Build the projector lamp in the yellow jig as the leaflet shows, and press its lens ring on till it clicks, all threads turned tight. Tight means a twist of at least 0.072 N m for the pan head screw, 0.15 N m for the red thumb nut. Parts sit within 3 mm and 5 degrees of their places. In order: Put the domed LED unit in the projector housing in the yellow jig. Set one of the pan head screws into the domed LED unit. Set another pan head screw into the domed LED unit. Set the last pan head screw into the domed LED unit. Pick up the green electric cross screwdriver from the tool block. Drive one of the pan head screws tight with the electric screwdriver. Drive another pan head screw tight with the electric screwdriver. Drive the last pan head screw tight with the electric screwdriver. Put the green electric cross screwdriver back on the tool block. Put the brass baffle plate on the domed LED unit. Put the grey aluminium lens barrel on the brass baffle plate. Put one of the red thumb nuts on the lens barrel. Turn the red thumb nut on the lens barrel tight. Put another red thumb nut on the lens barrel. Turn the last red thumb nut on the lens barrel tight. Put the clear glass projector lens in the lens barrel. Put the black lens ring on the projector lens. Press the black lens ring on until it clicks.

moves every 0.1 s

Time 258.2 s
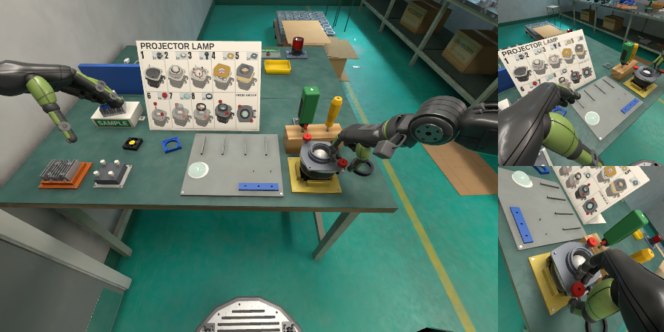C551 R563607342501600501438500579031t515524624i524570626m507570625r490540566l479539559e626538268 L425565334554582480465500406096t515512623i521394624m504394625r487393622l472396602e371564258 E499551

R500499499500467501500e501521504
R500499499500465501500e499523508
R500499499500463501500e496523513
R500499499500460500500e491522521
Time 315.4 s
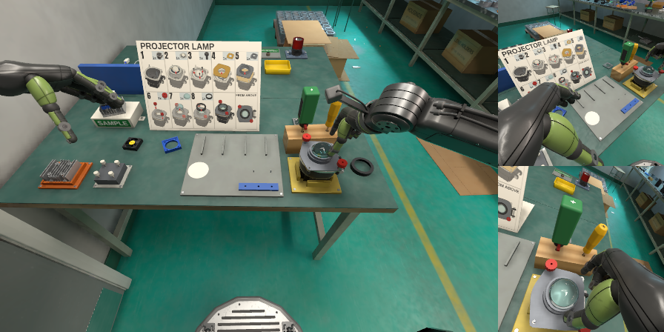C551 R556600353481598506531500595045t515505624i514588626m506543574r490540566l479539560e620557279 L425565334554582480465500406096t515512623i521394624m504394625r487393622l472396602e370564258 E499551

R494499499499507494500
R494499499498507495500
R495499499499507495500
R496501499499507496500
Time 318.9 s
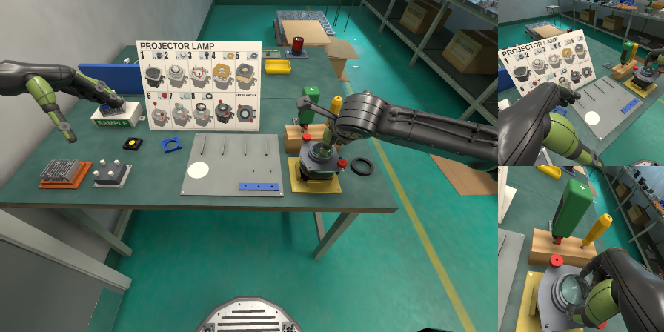C551 R553606353492600505544499590033t515514624i514580625m506544570r490540562l479539556e612558289 L425565333554582480465500406096t515512623i521394624m504394625r487393622l472396602e371564258 E499551

Ri501492500m500500497r500500497l500500498
Rm500500497r500500497l500501498
R501498499
Rm500500497r500501498l500501498
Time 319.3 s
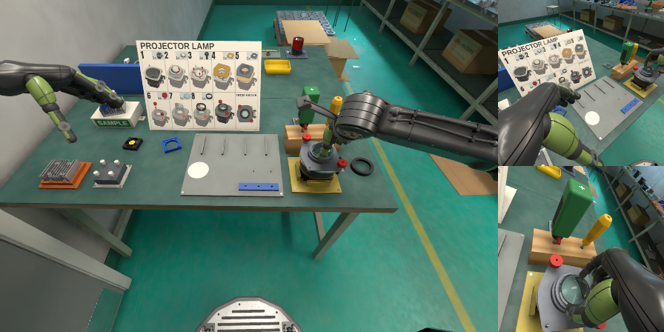C551 R553606353492600505544499590032t515514624i515579626m506544566r490540559l479540553e612558289 L425565333554582480465500406096t515512623i521394624m504394625r487393622l472396602e371564258 E499551

R501497499
hold
R500497499m500501499r499502499l500501500
hold
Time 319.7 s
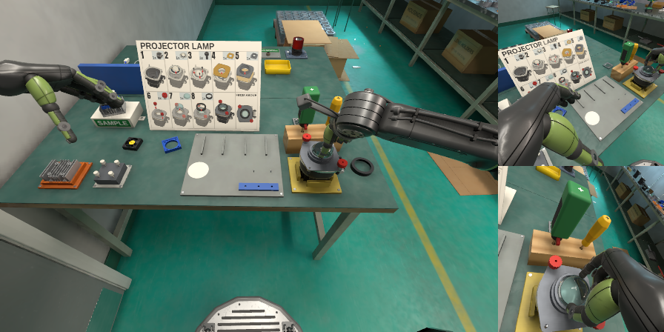C551 R553605353492600505544499590030t515517624i515578626m506544564r490542557l478541552e612558289 L425565333554582480465500406096t515512623i521394624m504394625r487393622l472396602e371564258 E499551

hold
hold
R501498498501500502500
R502498498502499505500
R503499498502499507500t501504500
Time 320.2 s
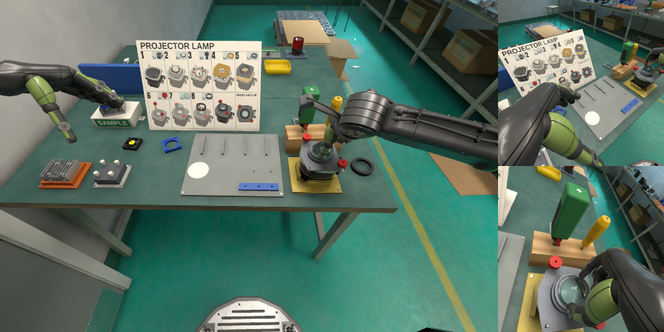C551 R553605353489599507544499590029t515517624i515578626m506545564r490542557l478542552e614558287 L425565333554582480465500406096t515512623i521394624m504394625r487393622l472396602e371564258 E499551

R503500498502499508500
R503500498502498509500
R502499498503498509500
R502499498502499506500t499504500
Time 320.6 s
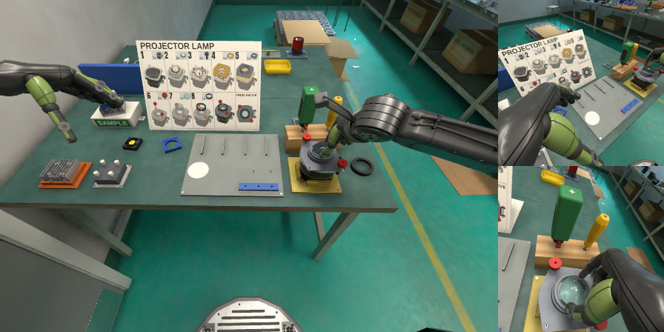C551 R553605353477597510541501591029t516517624i515578626m506545564r490542557l478542552e618559282 L425565333554582480465500406096t515512623i521394624m504394625r487393622l472396602e370564258 E499551

hold
hold
R500499499
hold
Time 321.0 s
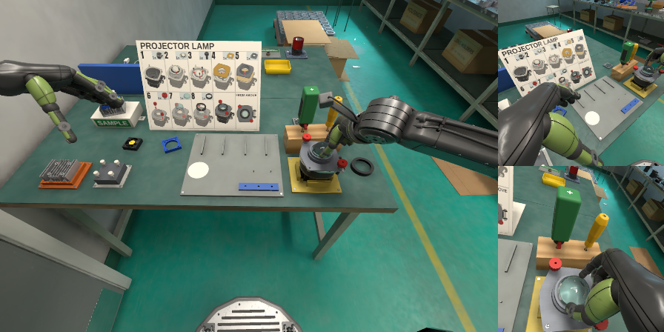C551 R553605353475596510541501591029t516517624i515578626m506545564r490542557l478542552e619559281 L425565333554582480465500406096t515512623i521394624m504394625r487393622l472396602e371564258 E499551

R501499498501499503500i501493499
R502499498502499506500
R503500498502499508500
R503500498502498508500
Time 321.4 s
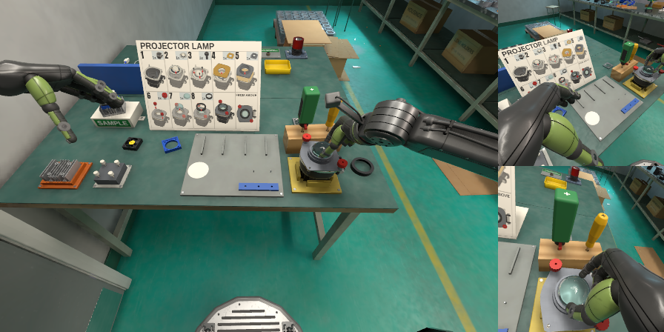C551 R554605353468594512540502592029t516517625i515578625m506545564r490542557l478542552e621560278 L425565333554582480465500406096t515512623i521394624m504394625r487393622l472396602e371564258 E499551

R502499498502499506500
R501499498
hold
hold
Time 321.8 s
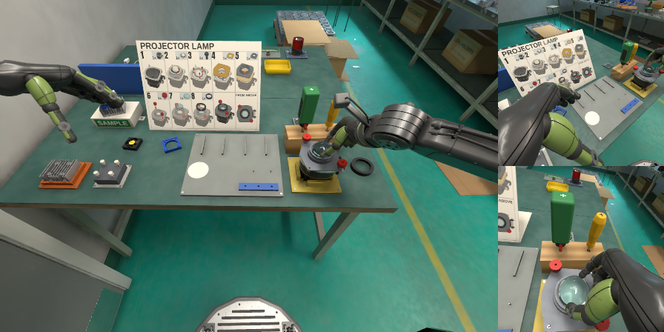C551 R554605353463592513539503592029t516517625i515578625m506545564r490542557l478542552e622560275 L425565333554582480465500406096t515512623i521394624m504394625r487393622l472396602e370564258 E499551

R500499499500498500500
R500499499500496500500
R500499499500496500500
R499499499500496500500t499504499
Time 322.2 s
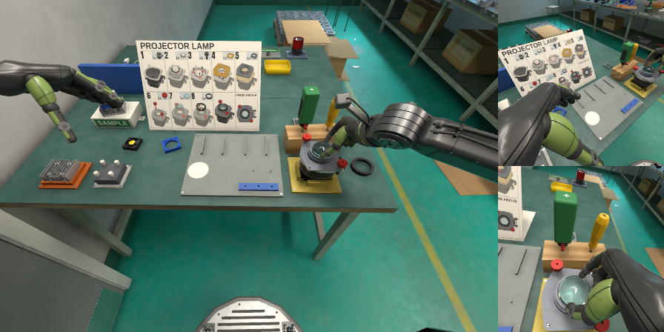C551 R554605353462592511535503594029t516517625i515578625m506545564r490542557l478542552e623560275 L425565333554582480465500406096t515512623i521394624m504394625r487393622l472396602e370564258 E499551

R499499500500495500500
R499499500500496500500
R500499499500497500500
hold
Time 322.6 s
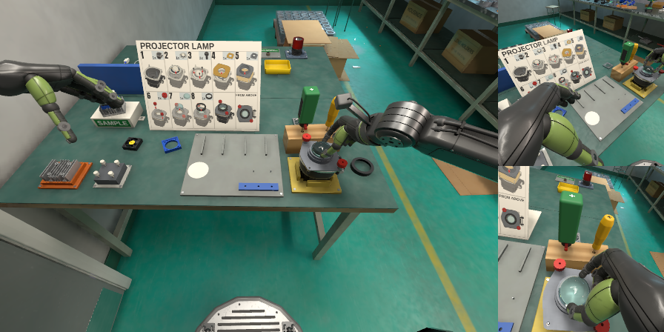C551 R553605353462592509530503595029t515517624i515578625m506545564r490542557l478542552e623560275 L425565333554582480465500406096t515512623i521394624m504394625r487393622l472396602e370564258 E499551

hold
Rt501504500
hold
hold
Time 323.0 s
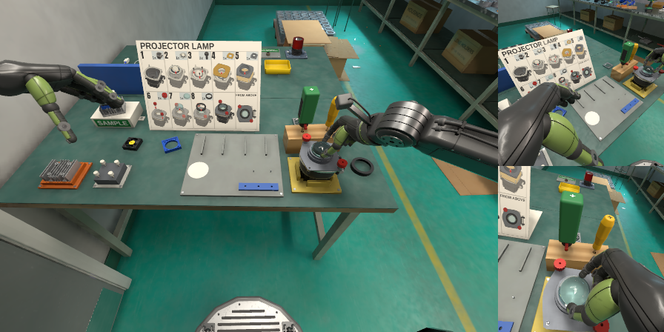C551 R553605353462592509529503596029t515517624i515578625m506545564r490542557l478542552e623560275 L425565333554582480465500406096t515512623i521394624m504394625r487393622l472396602e370564258 E499551

R500500499
R500501499
R500501499
hold
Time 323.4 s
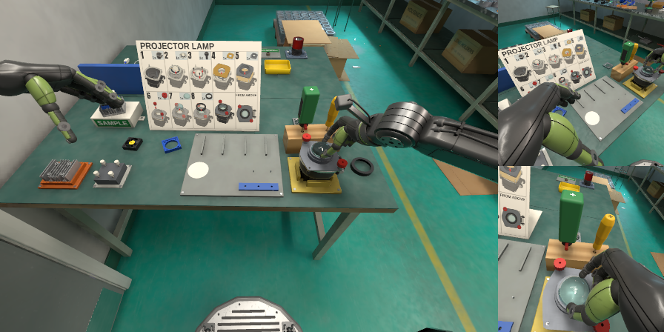C551 R553605353462592509529503596029t515517624i515578625m506545564r490542557l478542552e623560275 L425565333554582480465500406096t515512623i521394624m504394625r487393622l472396602e370564258 E499551

R500500499
hold
hold
R500498499t501503500i500495500
Rt500501500i500498500
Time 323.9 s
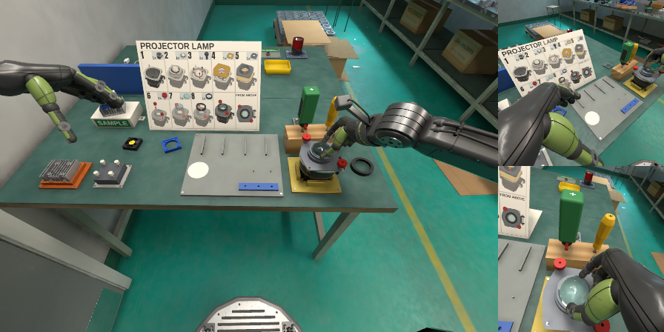C551 R553605353462592509529503596029t515517624i515578625m506545564r490542557l478542552e623560275 L425565334554582480465500406096t515512623i521394624m504394625r487393622l472396602e370564258 E499551

R500498499t500499500i500501500
R500496499t500497500i500503500
R501490499t500494500i500506500
R502483499t500483500i500516500m500499505r500500503l500500502
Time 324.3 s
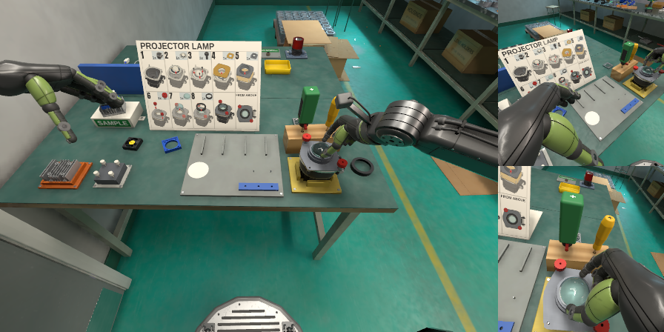C551 R553604353462592509529503596034t515514624i515581626m506545564r490542557l478542552e623560275 L425565334554582480465500406096t515512623i521394624m504394625r487393622l472396602e371564258 E499551

R510477501501499501500t500483500i500515500m500500506r500500504l501498505
R520475503501498501500m500500506r500500504
R535483506501497502500m500500506r500497504l500500503
R545494509502495504500r500498504l500500502e513492474
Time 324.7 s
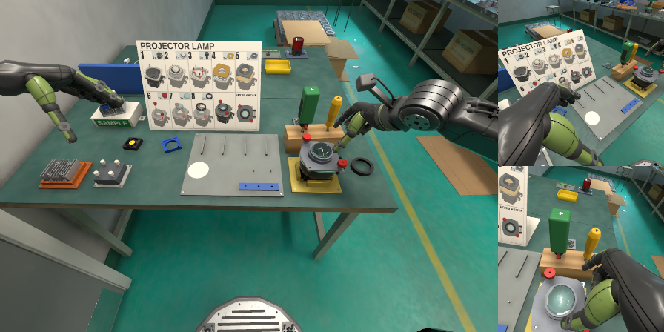C551 R561595355460591509527502596058t515498624i515596626m506544571r490542562l479540557e626556270 L425565334554582480465500406096t515512623i521394624m504394625r487393622l472396602e371564258 E499551

R551503510502494504500
R550507510502495504500m500500501r500500502l501499502
R543519508502496504500
R536530506502496503500r500500501
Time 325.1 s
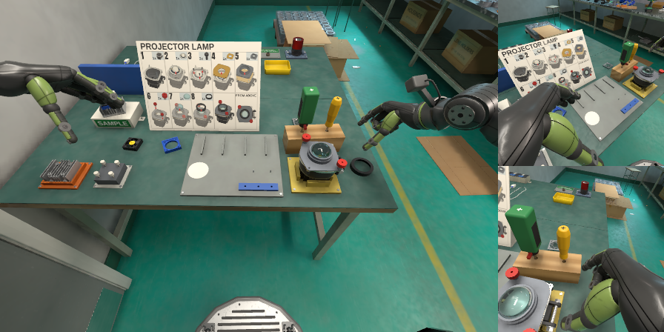C551 R581599359454588508519501598058t515497624i515596626m506544574r490540565l479539559e629556261 L425566334554582480465500406096t515512623i521394624m504394625r487393622l472396602e370564258 E499551

R528540504502497502500
R522544503501498502500
R517543502501498501500
R515537502501498501500
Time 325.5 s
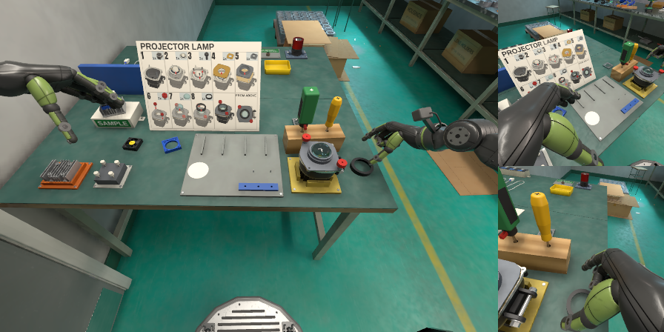C551 R592617361451587508516500599058t515497624i515596626m506544574r490540566l479539559e629561261 L425566334554582480465500406096t515512623i521394624m504394625r487393622l472396602e370564258 E499551

R509528501
R504519500
R501509499
hold
